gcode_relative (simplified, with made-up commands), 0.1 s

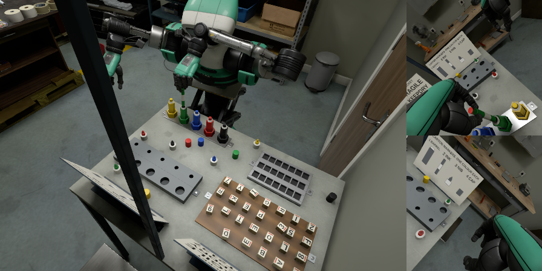R 548 -209 1062, 0 0 -100, 100 0 0, 17, tips 15 24 124, 15 69 125, 6 43 74, -10 40 66, -22 39 60. L 407 7 1051, 1 0 -100, -98 17 -1, 0, tips 15 -37 124, 16 -60 125, 7 -45 63, -10 -42 56, -22 -42 51. Base. Camera 1084 399 1639, -61 -26 -75, -43 90 3

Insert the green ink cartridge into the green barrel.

T1 G91 G1 X0.0 Y0.0 Z0.0 A0.0 B0.0 C0.0 S17.0
T2 G91 G1 X-0.7 Y-0.2 Z-4.4 A0.0 B0.0 C0.0 S0.3
